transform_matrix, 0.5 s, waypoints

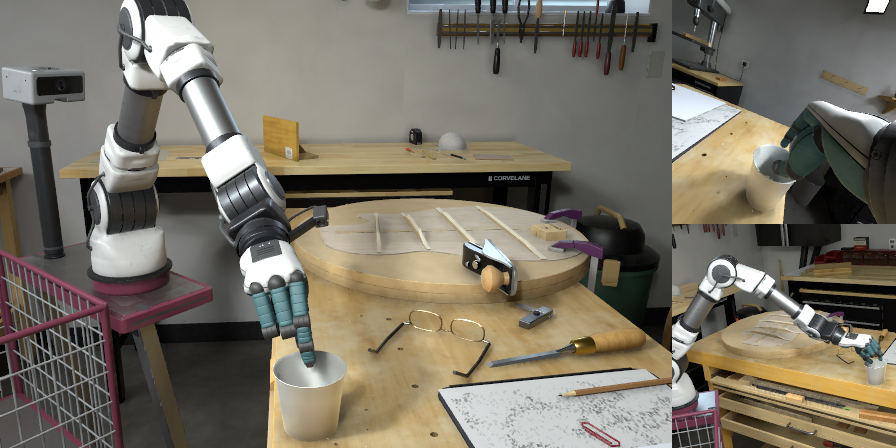R 53 -833 90, -13 -50 -86, -65 -61 45, 13, tips 15 27 124, 15 67 126, 6 43 72, -10 40 65. Camera -362 -1226 394, 73 62 -27, 65 -76 0
matrix: 0.749 -0.650 -0.131 0.053 -0.617 -0.611 -0.497 -0.833 0.243 0.452 -0.858 0.090; gripper: 0.013; thumb: 0.015 0.027 0.124; index: 0.015 0.067 0.126; middle: 0.006 0.043 0.072; ring: -0.010 0.040 0.065

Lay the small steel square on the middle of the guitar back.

matrix: 0.784 -0.606 -0.134 0.090 -0.592 -0.666 -0.453 -0.841 0.185 0.435 -0.881 0.108; gripper: 0.021; thumb: 0.015 0.022 0.124; index: 0.015 0.072 0.126; middle: 0.006 0.044 0.075; ring: -0.010 0.040 0.066
